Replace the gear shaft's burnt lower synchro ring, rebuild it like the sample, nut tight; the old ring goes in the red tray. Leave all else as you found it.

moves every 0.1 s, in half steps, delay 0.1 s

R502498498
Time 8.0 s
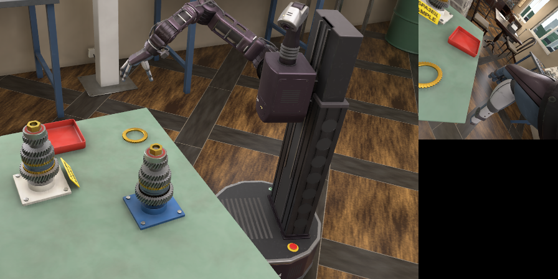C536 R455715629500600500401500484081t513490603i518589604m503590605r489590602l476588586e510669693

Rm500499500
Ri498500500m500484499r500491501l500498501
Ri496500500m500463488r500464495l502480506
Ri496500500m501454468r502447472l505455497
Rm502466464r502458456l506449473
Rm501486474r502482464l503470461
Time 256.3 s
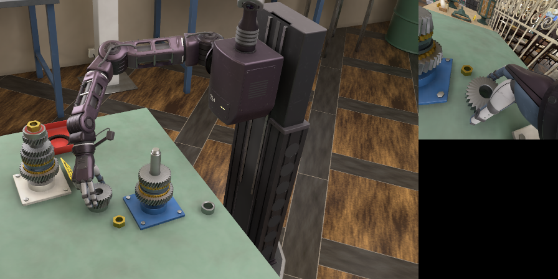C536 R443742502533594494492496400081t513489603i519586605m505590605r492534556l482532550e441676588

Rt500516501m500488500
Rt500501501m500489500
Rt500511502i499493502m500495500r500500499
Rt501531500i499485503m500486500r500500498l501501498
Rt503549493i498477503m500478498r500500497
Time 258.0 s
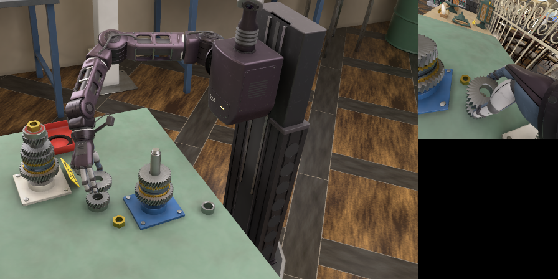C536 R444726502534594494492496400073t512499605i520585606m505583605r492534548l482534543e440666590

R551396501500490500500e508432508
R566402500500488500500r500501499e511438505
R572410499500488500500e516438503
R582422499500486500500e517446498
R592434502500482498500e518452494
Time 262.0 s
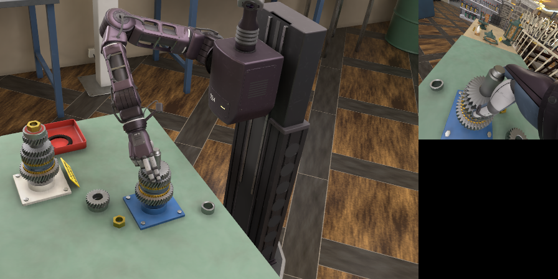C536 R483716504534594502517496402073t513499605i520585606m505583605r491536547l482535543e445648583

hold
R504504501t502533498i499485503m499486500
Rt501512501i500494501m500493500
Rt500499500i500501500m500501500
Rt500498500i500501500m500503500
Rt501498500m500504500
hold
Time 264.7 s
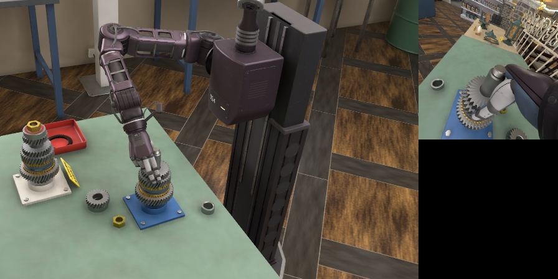C536 R483717504534594503518496402081t513494604i520587605m505588605r491536547l482535543e442661586

Re497516503
hold
hold
Ri500497501
hold
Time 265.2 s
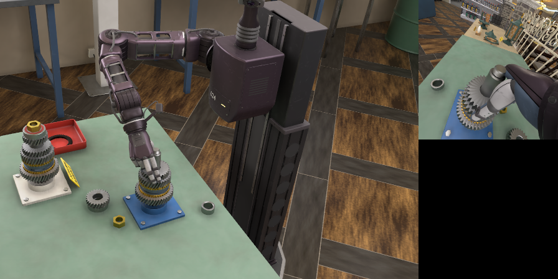C536 R483717504534594503518496402081t513493604i520587605m505588605r491536547l482535543e441666587

R502486500
R502466500
R502440500
R502416498t500498499i500501499m500501500r500500501l500500501
R507410497t500497499i500504499
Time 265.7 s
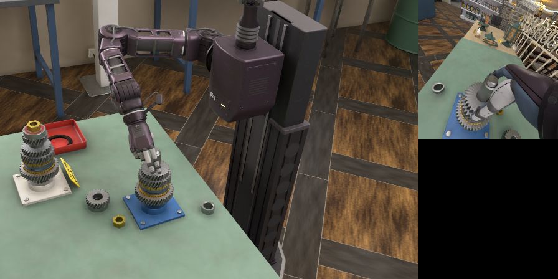C536 R483707504534594503518496402080t513493604i520584606m505588605r491536547l482535543e441663588

R509416498t499500500i500502499m500498500r500498508l501498507e506452501
R525446499t499508501i500492500m500489500e507458497
R547484500499500504500i500491500m500488500
R568522498t500506500i500493499m500490500
R580546499501500506500t500503500i501500499
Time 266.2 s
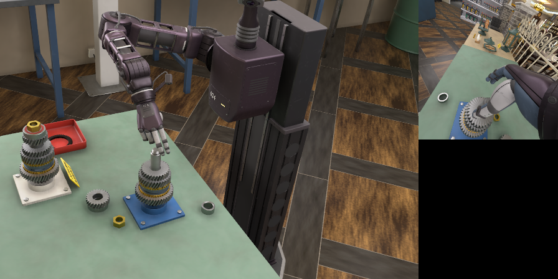C536 R490694504532595502518496402065t512499605i519576606m505578605r491534555l482533550e443651587

R584564500501500506500t500504500i500499500
R578574501499500506500t500506501i500498500m500497500
R569582501499500504500t500501500i500500499m500500499
R561586501499502504500t500507500i500497500m500496499
R557590500499502504500t500497499i501500500m500501500
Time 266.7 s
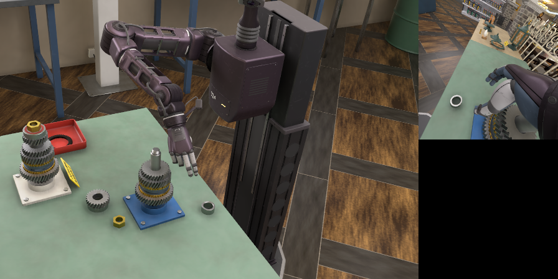C536 R510713504528596502518497402058t512504605i520575605m505574605r491534555l482533550e447654574

R555592500499500504500t500499499i500500501
R549588500499500504500i500501500
R543584499499500504500
R531570501e522568482
R516552501500500502500e514544493
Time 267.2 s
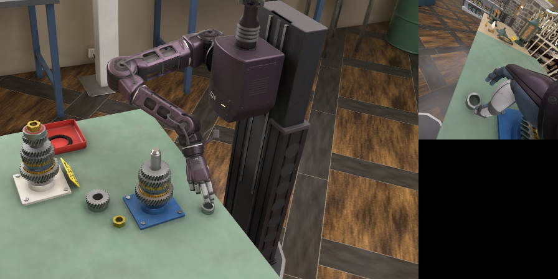C536 R523737505525597502518498402058t512504604i520574605m505574605r491534555l482533550e452677564

R504530501e506524499
Re502508500
hold
R502500500
hold
R500512500
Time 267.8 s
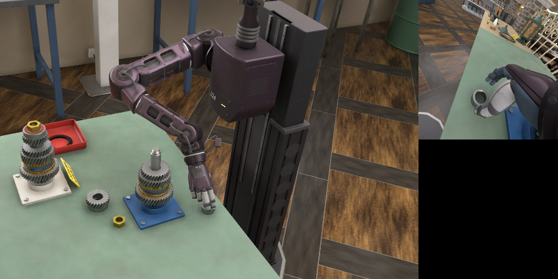C536 R524742505524597502518497402058t512504604i520574605m505574605r491534555l482533550e453684563

R500530500
R500536500
R500532502
R500520500
R500510500
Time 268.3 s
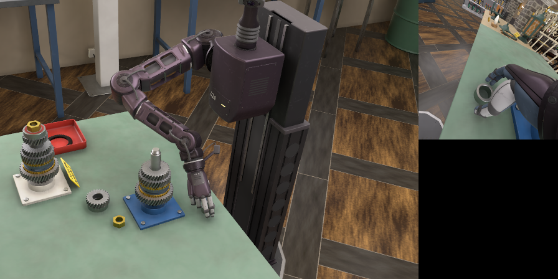C536 R523749505524597502518497402058t512504604i520574605m505574605r491534555l482533550e454689564

hold
Rt500504500i500498500m500498500
R502500500t500514500i500488500m500488500
hold
Rt500512500i500488500m500488500
Rt500510500i500487500m500488500
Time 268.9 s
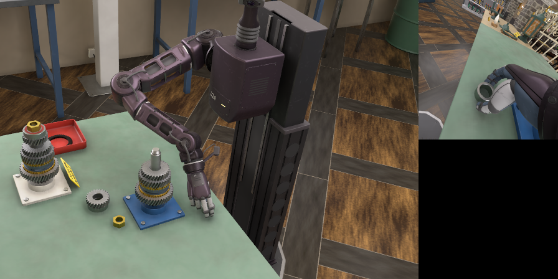C536 R523750505524597502518497402039t512514604i520565606m505566605r491534555l482533550e454690564

Rt501500500i500498500m500499500
Rt501510498i499496498m500498498r500500499l500500499
Rt502520495i498493497m500495497r500500497l500500498
Rt502523494i498490497m500492497
Rt502523494i499487497m499489497r500500498l501500498
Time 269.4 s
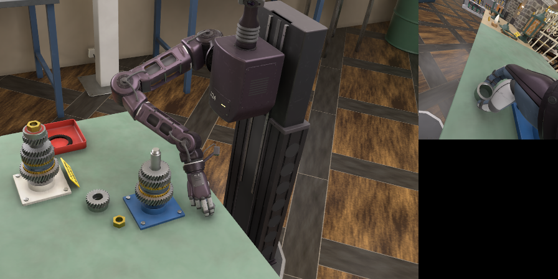C536 R523750505524597502518497402033t512516604i520563605m505562605r491534554l482533549e455690564

Rt502522494i499486497r500500498l501501498
Rr500500498
Rm500490497r500500498l500500498
hold
R500490500r500500498l500500498
R500478500t502521494i498488497r500501498
R502458500t502516497i498491499m500494499r500501498l500501498e493464492
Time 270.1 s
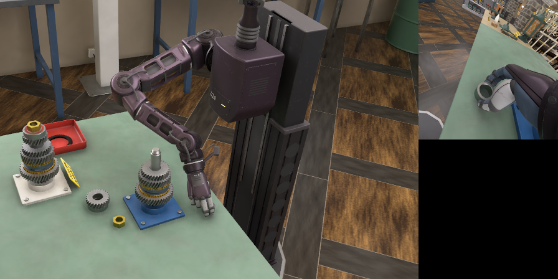C536 R523749505524597502518497402032t512517604i521562605m505561605r491534550l482533545e454689564

R502438498t502516496i499490498r500501498e492448490
R497418497t502519496i499489498m500492498e487432495
R490406500t502521494i499487497m500490497r500501499l500501499e485418501
R478402499t503522494e481408514
R466402499i498487497
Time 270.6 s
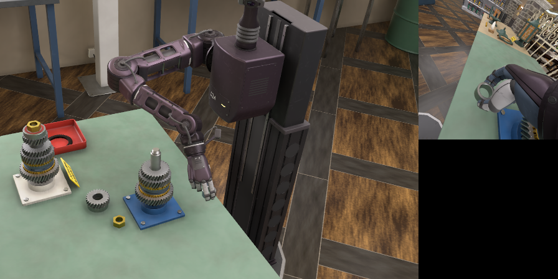C536 R522732505524597502518497402032t512517604i520562605m505561605r492535547l482535543e452674563

R457408499
R451410498
R444414496e492420547
R437420497e493432552
R431428497
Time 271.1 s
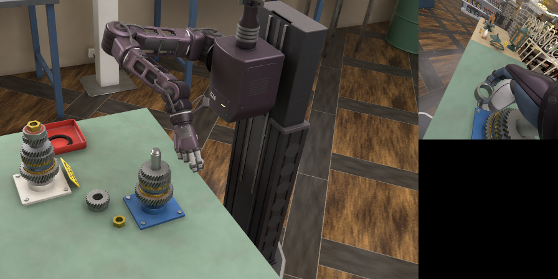C536 R510707504524597502518497402032t513517604i520562605m505561605r492536547l481535543e448651573

R423438497
R418454499
R421468497
R439490497
R466512499
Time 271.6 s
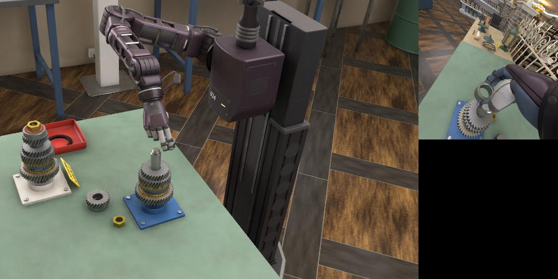C536 R488692503524597502518497402032t513517604i520562605m505561605r492536547l481535543e444647586

R486516499
hold
hold
hold
hold
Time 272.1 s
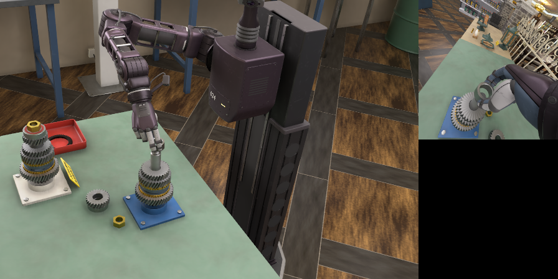C536 R483694503524597502518497402032t513517604i520562605m505561605r492536547l481535543e443650587

hold
R502502498t501522494
R502506498
R502510498
R502512500
R502510500
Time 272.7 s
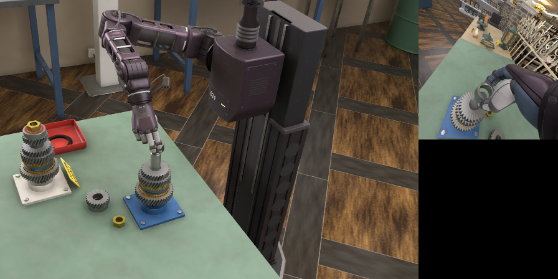C536 R483696503524597502518497402032t512517604i520562605m505561605r492536547l481535543e443650587

R502510500
R502512498
R502512498
R502510498
R502508500
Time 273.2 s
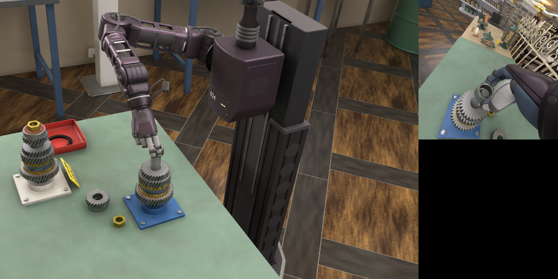C536 R483699503524597502518497402032t512517604i520562605m505561605r492536547l481535543e443652587

R504510501
R504512499e500500500
R504508499e500500500
Rt504522494e500500500
hold
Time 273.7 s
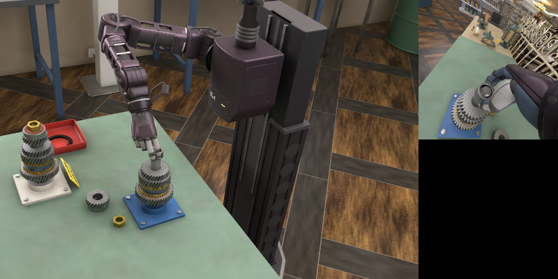C536 R483701503524597502518497402032t511517604i520562605m505561605r492536547l481535543e442653587

hold
R504512499
R502526498
R502534498
R502534498
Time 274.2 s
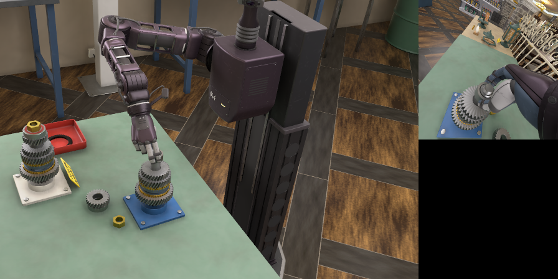C536 R483705503524597502518498402032t512517604i520562605m505561605r492536547l481535543e442654586

R502528500
R502520500
R502512498
R504510499
R504506501
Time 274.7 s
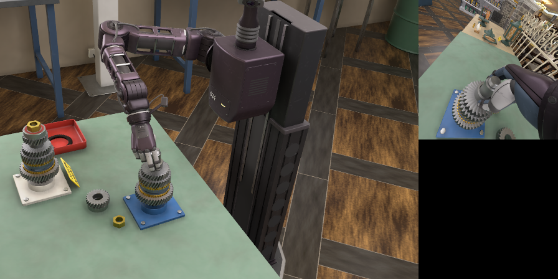C536 R483711503524597502518497402032t512517604i520562605m505561605r492536547l481535543e442658586

hold
R502500498
hold
Rt503517496i499490498m500493498
Rt501506499i500497499m500497499
Rt500499500i500501500m500501500
Rt500497500i500503500m500503500
Rt500496500i500505500m500505500
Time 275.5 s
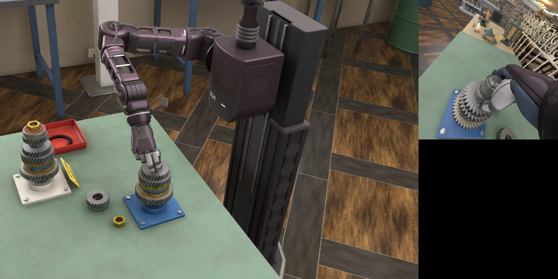C536 R483711503524597502518497402036t512515604i520563605m505562605r492536547l481535543e442659586

Rt500484500i500516500m500514500r500500503l500499503
Rt501477499i500523499m500523500r500499503
Rm500520500r500499506l501498505
R502502500t500489498m500518498r500499504l500500503
Rt500496499i500503499m500507499r500500503l500500502
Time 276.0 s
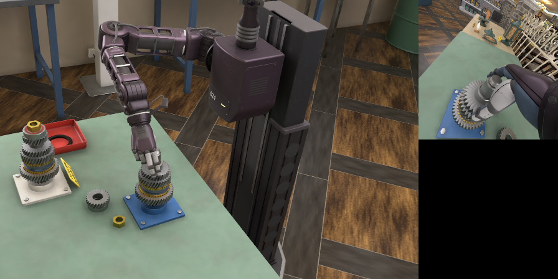C536 R483712503524597502518497402081t513492604i520587605m505586605r492534552l482533547e442659586

R496496499m500502500r500500502l500500501
R482488496m500498501e499496506
R463482492l500500501e498498510
R439472487r500499501e498500510
R423474487500502500500t500503501i500497501m500497500l501500501e497504512
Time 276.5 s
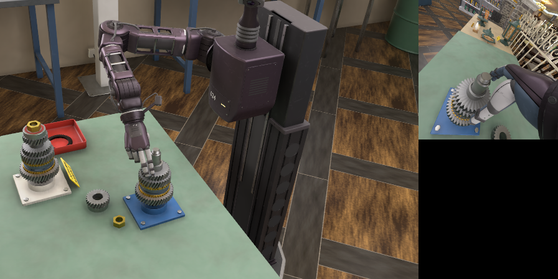C536 R477709502524597502518497402081t513489603i520589604m505590605r492534555l481534549e441659587

R416490490500506500500l501499501
R421518495500510500500
R431552499500516500500
R442576504500520500500
R445584507500522500500
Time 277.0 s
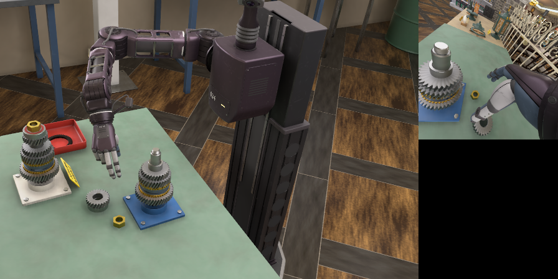C536 R456714501525597500509498400081t513492604i520586605m505587605r492533556l482533550e441664589

R449584507500522500500e500540510
R456580507498518500500e502540502
R466570505500514502500
R483552502500508502500
R496534499
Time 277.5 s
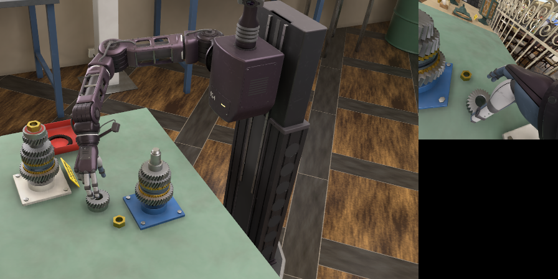C536 R444735502525597495492497400081t513492604i520586605m505587605r492533556l482533550e441676591

R502516498
R502502498
hold
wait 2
R502518500
R502536500
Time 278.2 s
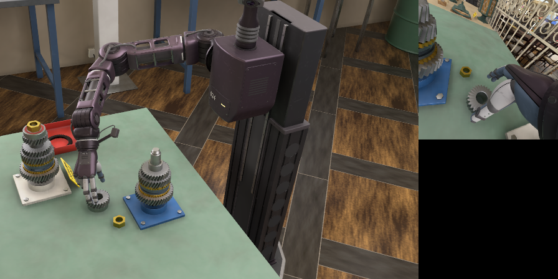C536 R443738502525597495492497400081t513492604i520586605m505587605r492533556l482533550e441679591

R502538498
R502530498
R502516498
hold
hold
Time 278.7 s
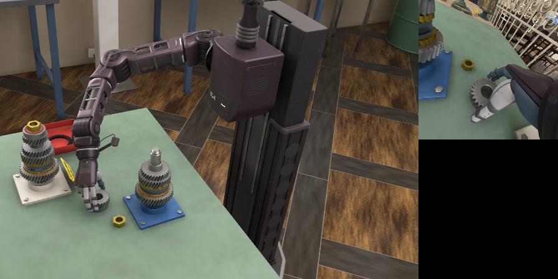C536 R443746502525597495492497400081t513492604i520586605m505587605r492533556l482533550e442684590

Rt500507501i500494501m500494500
Rt500514500i500486500m500488500
Rm500488500
R502500500t500509500i500490500m500488500
Rt500508501i499497501m500497500
R502498500t501526499i499489501m500490499r500500498l500500499
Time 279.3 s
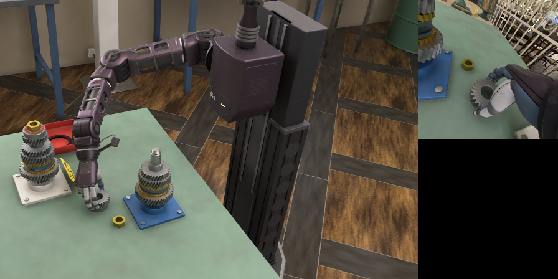C536 R443746502525597495492497400062t513501604i520575605m505576605r492533556l482533550e442685590

Rt503544492i498481499m500482497l500500498
Rt504547488i498477498m500478496r500500497l501500498
Ri498477497l501500498
Ri499476497m499478495r500500498l501500498
Rt503545488r500500498l500500498
Rr500500498l500500498
hold
R502498500r500500498l500501498
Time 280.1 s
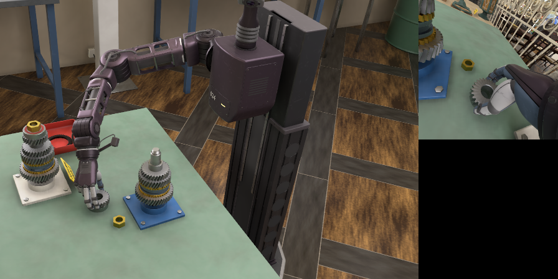C536 R443746502525597495492497400059t513504605i520576606m505576605r492533551l482533545e442684590

R504488501501500504500
R504474499501500506500
R505448497r500501499l500501499e491458502
R502424498500500502500
R502402500
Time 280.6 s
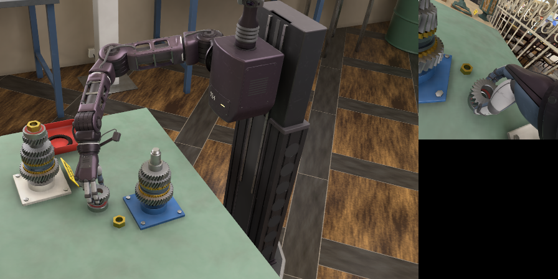C536 R443739502522597495492497400060t513504605i520575606m505576605r492534549l482534543e441679590

R504390499
R513386499r499501499
R523388499500496500500e500432508
R537392500500492500500
R553396499500490500500
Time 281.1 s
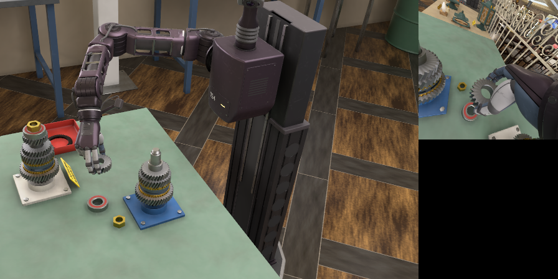C536 R446710502522597495494497400059t513504605i520575606m505576605r491535548l482535543e440663593

R567408500500488500500
R580420501500486500500
R594440500500484500500e510454490
R604460500500480500500e510464482
R602488502500480500500e509480477
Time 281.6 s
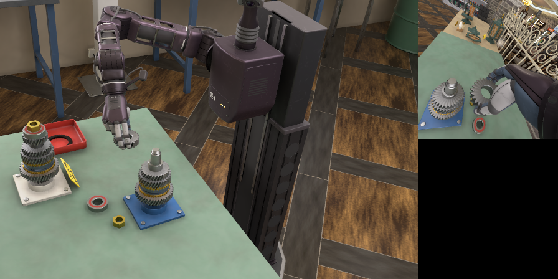C536 R467690503522598498507497400059t513504605i520575606m505576605r491535548l482535543e442649593

R592510502500484498500e507490475
R563522501500488498500
R534526501
R514518501
hold
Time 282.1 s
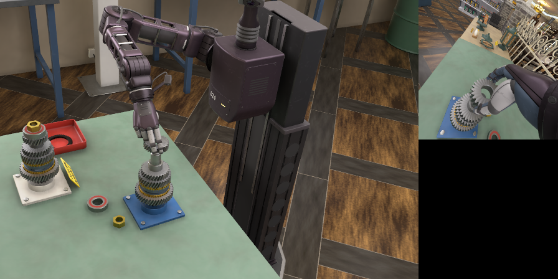C536 R484694503522597501518497402059t513504605i520575606m505576605r491535548l482535543e444647587

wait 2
R502500498
R502504498
R502508500
R504510501
R504510501
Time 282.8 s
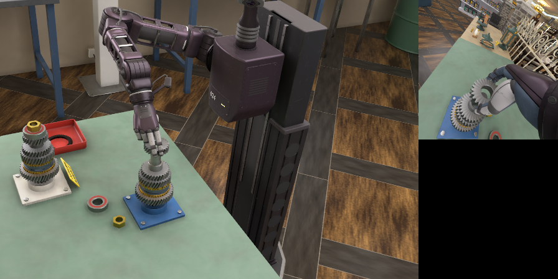C536 R484695503523597501518497402059t513504605i520575606m505576605r491535548l482535543e443648587

R502508500
R502508500
R502508498
R502508498
R502508498
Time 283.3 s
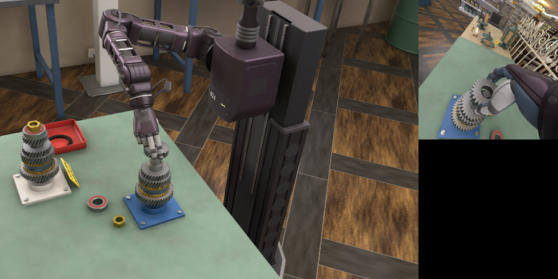C536 R484699503523597501518497402059t513504605i520575606m505576605r491535548l482535543e443650587

R502510500
R504510499
R504506499
hold
hold
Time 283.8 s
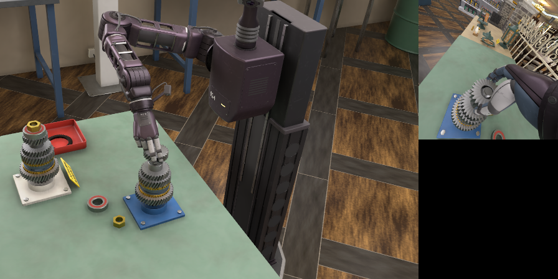C536 R484701504523597501517497402059t512503605i520575606m505576605r491535548l482535543e443651587

hold
R502508500
R502518500
R502518500
R502512500
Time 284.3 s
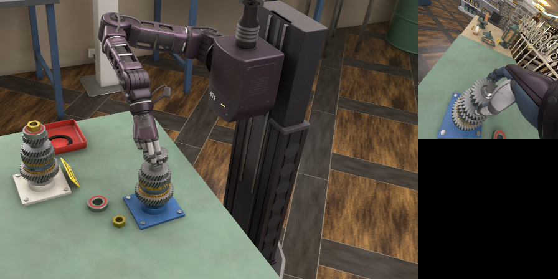C536 R484704504523597501517497402059t512504605i520575606m505576605r491535548l482535543e442653587

R502510500
R502510498
hold
R502500500
hold
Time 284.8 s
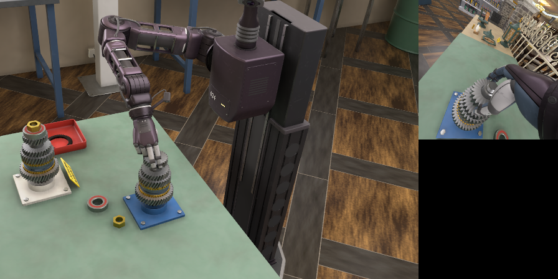C536 R484707504523597501518497402059t512504605i520575606m505576605r491535548l482535543e442654586

hold
R502502498t501524498i499488500m500488499
Rt500502500i500499500m500499500
Rt500498500i500502500m500502500
Rt500497500i500504500m500504500
Rt500493500i500509500m500509500r500500501l500500501
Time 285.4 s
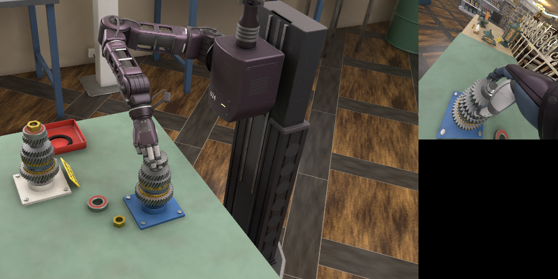C536 R484707503523597501517497402065t513500605i520577605m505578605r491535548l482535543e442655586

Rt500489498i500511499m500512500r500499503
Rm500509500l500499504
Ri500503499m500504500r500499505l500499503
Rr500500504
R502498500r500500503l501499503
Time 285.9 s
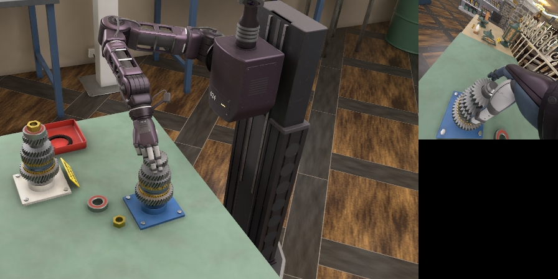C536 R484707504523597501518497402081t512489603i520588605m505590605r491533552l482534547e442655586

R488492497
R467484493r500500502
R441474489l500500501e498500510
R419466486t500505502i500498500m500496500l500500501
R414490490500504502500t500509502i500499500m500498500
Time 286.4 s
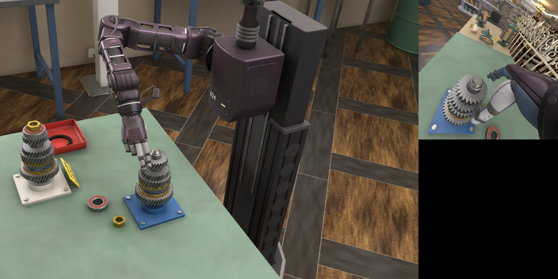C536 R474703502523597501518497402081t512489603i520586605m505590605r491534555l482533549e442655588

R420528493500510502500t500504502m500498500
R433564498502516502500t500506501i500502499m500498500
R442588502502518502500t500512502i500498500m500494500r500500498l500500498e496540509
R450598505500520502500t501520502i500495501m500490501l501500498e496544507
R452598506500520502500t500494499i500504499m501500500r500500501l500500501e499548506
